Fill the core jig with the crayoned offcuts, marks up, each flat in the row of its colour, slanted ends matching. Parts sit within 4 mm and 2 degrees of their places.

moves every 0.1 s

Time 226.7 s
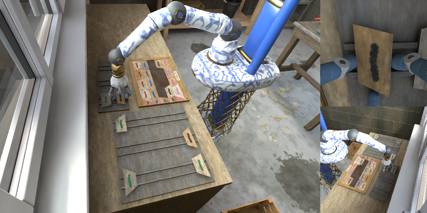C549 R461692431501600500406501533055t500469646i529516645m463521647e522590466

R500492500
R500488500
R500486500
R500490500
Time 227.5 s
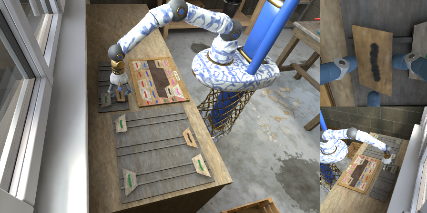C549 R461687431501600500406501533056t500469645i530516645m463521647e523587467

hold
R502496503499496500500e499495508
R506492506499490499500
R511490512499483499500
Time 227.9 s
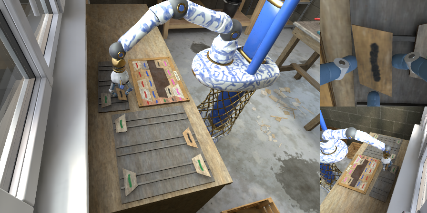C549 R462685432501600499403501524056t500469645i530516645m463521647e523585469

R514491515498477499500
R518494519497470500500
R521497523497466500500
R523499524497464500500
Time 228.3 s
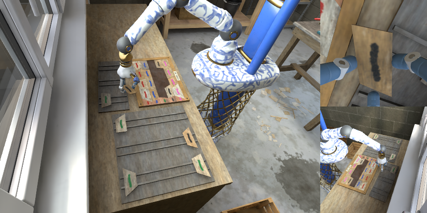C549 R470683440502600495402501480056t500469645i530516645m463521647e525576479

R522500524497464500500
R522501524497463500500e503490533
R522500524497463500500e504492534
R523500524497464501500e505492534
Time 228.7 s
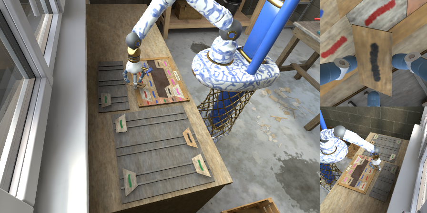C549 R480683449504600492425497433056t500469645i530516645m463521647e528570492

R522500524497464501500
R522500524496464501500
R522500524496464502500
R523500524496463502500
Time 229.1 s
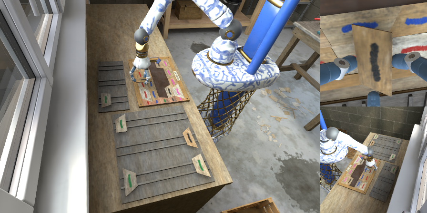C549 R490683459505599489468491406056t500469645i530516645m463521647e532567505

R523500524496463502500
R522501524495464503500
R522500524495464503500
R522500524495464503500e514504536
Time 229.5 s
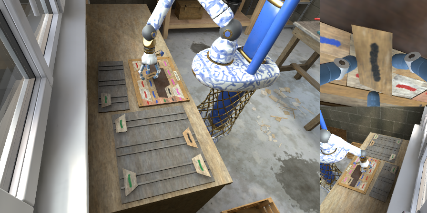C549 R500683468507599485520484403056t500469645i530516645m463521647e537566519

R522501523495464504500e515506536
R523501524495464504500e517506536
R523500524495464504500e518506535
R522501524494465505500e519508534
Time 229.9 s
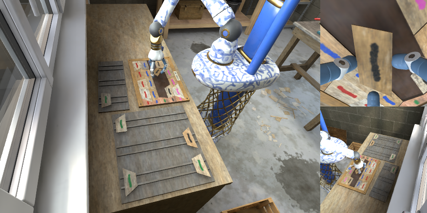C549 R510683477509598481566480428056t500469645i530516645m463521647e545569533

R521503523494465505500e519510533
R520506521495468505500e517512529
R517508518496473504500e515512524
R512507513497481503500e511510517
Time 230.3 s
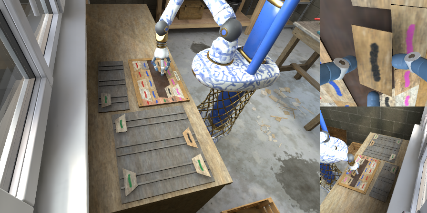C549 R518686485510597478591482463056t500469645i530516645m463521647e553573545

R508505508498487502500
R504503504499493501500
hold
hold
hold
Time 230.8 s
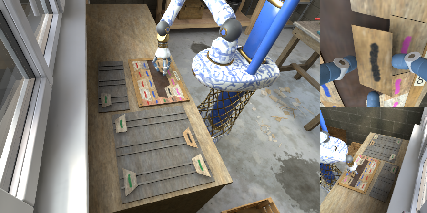C549 R519687487511597478594483472056t500469645i530516645m463521647e555575548

R498502502
R496505503500501500500
R496506503
R498506501
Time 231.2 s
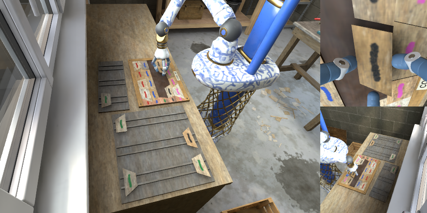C549 R518689488511597478594483471056t500469645i530516645m463521647e554576548

R500505501
R500504500
hold
R500500500
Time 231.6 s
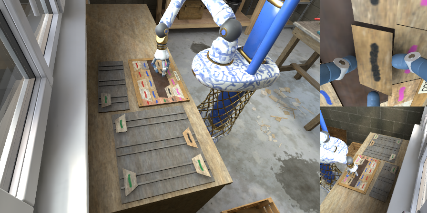C549 R518690488511597478594483471056t500469645i530516645m463521647e553577548

hold
hold
hold
Rt500491503i503502500
Rt500486504i504503500
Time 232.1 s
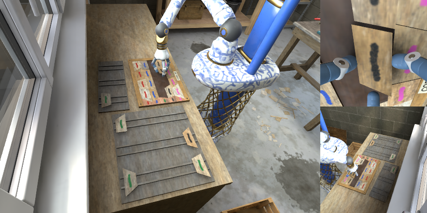C549 R518690488511597478594483471057t500467646i530516645m463521647e553577548

hold
Rt500500499i500501501
Rt500507498i499499501
Rt500509497i498499501
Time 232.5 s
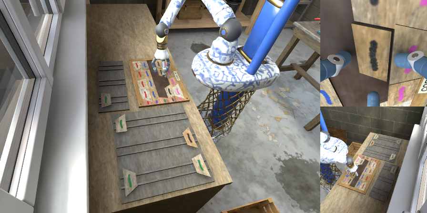C549 R518690488511597478594483471063t500461647i533519646m463521647e553577548

Rt500504499
hold
Rt500499501
Rt500499501
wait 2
R500501498509500501500
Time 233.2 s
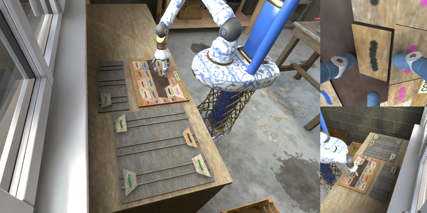C549 R518690488511597478594483471060t500465647i531518646m463521647e553577548

R501503497517499502500
R501503496520499503500
R502503498519499503500
R503502502512499502500
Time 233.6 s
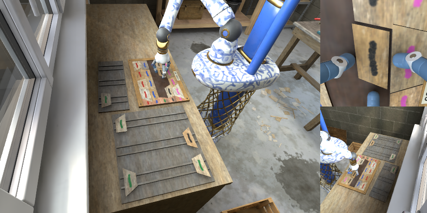C549 R518692488508600503595493469060t500465647i531518646m463521647e543569532

R503501503
R504501505501500500500m500501500
R503501505m501502500
R501501505m503503500
